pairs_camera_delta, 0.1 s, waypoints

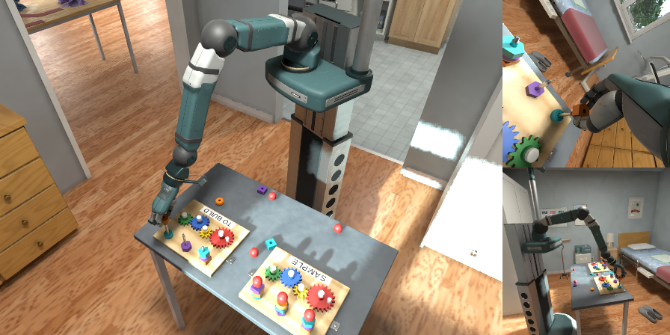R -289 167 1163, -19 64 74, -50 59 -63, 27, tips 15 25 124, 21 67 125, 4 67 125. Base. Camera 1020, -2 -74 -67

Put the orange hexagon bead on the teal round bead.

position x=+1 y=+15 z=+13 rotation rx=-0.2 ry=-0.3 rz=-0.1 grip=-14 thumb thumb_x=+1 thumb_y=+13 thumb_z=-2 index index_x=+0 index_y=-8 index_z=-2 middle middle_x=+0 middle_y=-5 middle_z=-2 | base forward=+0 left=+0 turn_left=+0.1
